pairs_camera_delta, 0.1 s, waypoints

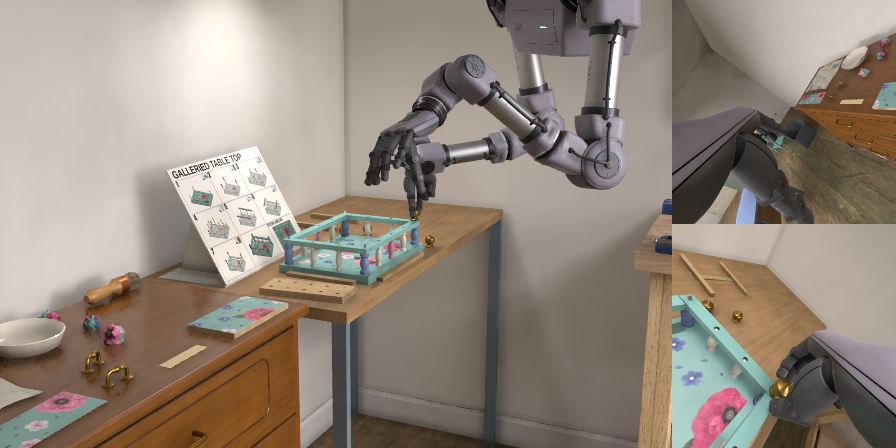R 203 -33 2285, 1 97 22, 23 -22 95, 29, tips 14 24 124, 22 68 125, 5 68 125, -12 43 56, -28 40 51. L 110 -74 1564, -3 99 -13, 77 11 63, 96, tips 15 12 123, 26 -105 124, 5 -106 125, -16 -106 122, -40 -102 103. Base. Camera 604, -1 -97 -23

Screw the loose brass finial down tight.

R: position x=+0 y=+0 z=+0 rotation rx=-0.4 ry=-35.0 rz=-7.9 grip=+1 thumb thumb_x=+0 thumb_y=-1 thumb_z=+0 index index_x=+0 index_y=+0 index_z=+0 middle middle_x=+0 middle_y=+0 middle_z=+0 ring ring_x=+0 ring_y=-1 ring_z=+5 little little_x=+0 little_y=-1 little_z=+4 | L: position x=+0 y=+0 z=+0 | base forward=+0 left=+1 turn_left=+0.0
